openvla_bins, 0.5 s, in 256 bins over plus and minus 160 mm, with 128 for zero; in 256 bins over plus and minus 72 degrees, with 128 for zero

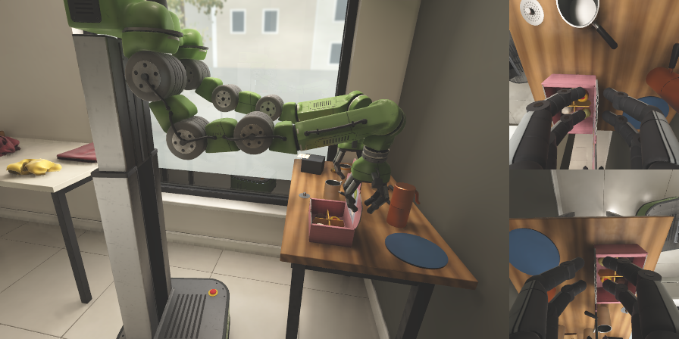R 304 99 734, 0 86 51, -98 -9 15, 24, tips 18 -20 147, 18 20 147, -18 20 147, -18 -19 147. L 341 21 945, -6 98 18, 98 9 -16, 23, tips 18 20 146, 18 -20 146, -18 -20 147, -18 20 147. Base. Camera 1308, 3 -93 -35

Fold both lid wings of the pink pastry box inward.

128 129 129 128 128 128 49 128 128 128 128 128 128 128 128 128 128 128 128 128 130 128 129 127 128 47 128 128 128 128 128 128 128 128 128 128 128 128 128 128 128
